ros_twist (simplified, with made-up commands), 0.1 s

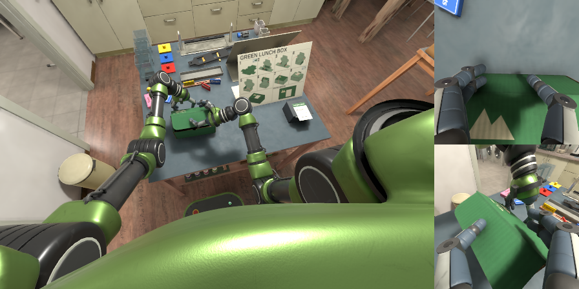R 558 -35 180, 67 64 -37, 73 -65 19, 70, tips 0 -44 145, 12 43 146, -12 43 147. L 687 20 69, 10 0 -99, -14 -99 -2, 69, tips 0 44 145, 12 -43 147, -12 -42 147. Base. Camera 92 -16 821, 39 -10 -91, -26 -97 0

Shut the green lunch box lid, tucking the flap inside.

right_twist: {linear: {x: 0.000, y: 0.000, z: 0.000}, angular: {x: 0.00, y: 0.00, z: 0.00}}
right_gripper: {position: 0.069}
right_thumb: {thumb_x: 0.000, thumb_y: 0.000, thumb_z: 0.000}
right_index: {index_x: 0.000, index_y: 0.000, index_z: 0.000}
right_middle: {middle_x: 0.000, middle_y: 0.000, middle_z: 0.000}
left_twist: {linear: {x: 0.000, y: 0.000, z: 0.000}, angular: {x: 0.00, y: 0.00, z: 0.00}}
left_gripper: {position: 0.070}
left_thumb: {thumb_x: 0.000, thumb_y: 0.000, thumb_z: 0.000}
left_index: {index_x: 0.000, index_y: 0.000, index_z: 0.000}
left_middle: {middle_x: 0.000, middle_y: 0.000, middle_z: 0.000}
cmd_vel: {linear: {x: 0.000, y: 0.000}, angular: {z: 0.00}}
